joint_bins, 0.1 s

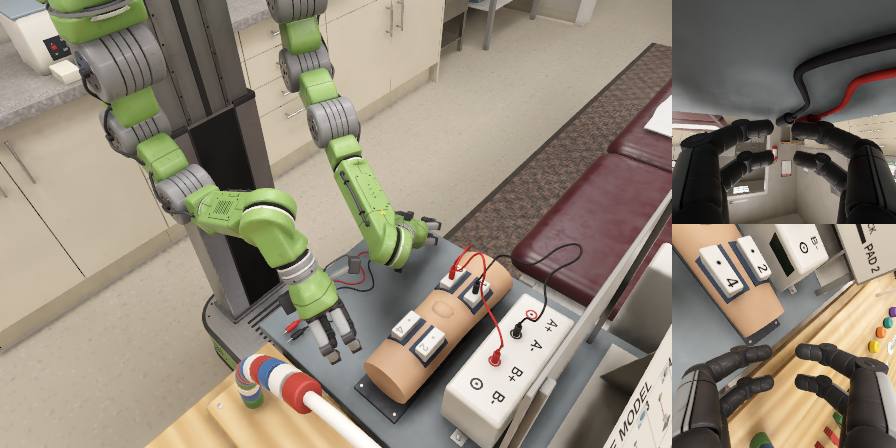R joints 0 -24 62 79 31 -100 61, 577 -196 900, 57 1 -82, 71 -50 49, 22, tips 18 -19 131, 18 19 131, -18 19 131, -18 -19 131. L joints -23 1 56 16 21 -149 103, 411 218 765, -30 78 -55, -93 -36 0, 16, tips 18 14 127, 18 -18 130, -18 -18 131, -18 18 130. Torso joints 672. Base. Camera 870 -447 1566, -54 47 -70, 71 70 -7

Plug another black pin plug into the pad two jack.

128 127 128 129 128 128 128 44 128 128 128 128 128 128 128 128 128 128 128 128 128 127 129 128 129 127 129 23 128 128 128 128 129 128 128 129 128 128 128 128 128 128 128 128
